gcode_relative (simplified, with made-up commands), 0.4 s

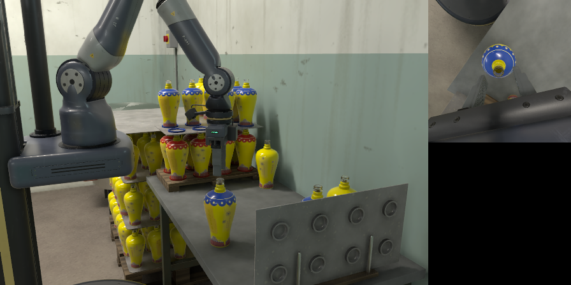R 367 -200 215, 0 0 -100, 54 84 0, 48. Base. Camera 25 -1059 504, 35 91 -23, 93 -36 -1

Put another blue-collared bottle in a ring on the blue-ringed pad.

G91 G1 X-1.3 Y-3.2 Z-1.9 A0.4 B0.0 C-0.4 S48.5
